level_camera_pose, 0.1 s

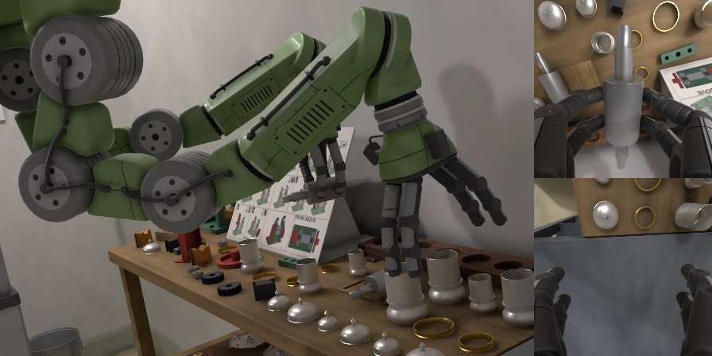R 179 246 809, 20 98 -5, 84 -14 52, 126, tips 18 -74 147, 18 74 147, -18 74 147, -18 -74 147. L 69 252 1294, 0 100 0, -26 0 97, 36, tips 19 25 146, 18 -26 146, -18 -26 146, -18 25 146. Base. Camera 430, -3 16 99, 98 17 0
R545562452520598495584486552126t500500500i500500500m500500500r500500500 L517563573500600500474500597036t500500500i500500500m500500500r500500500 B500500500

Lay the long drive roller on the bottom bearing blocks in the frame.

L513560586500600500491500600021t500465483i500549472m500549471r500452472
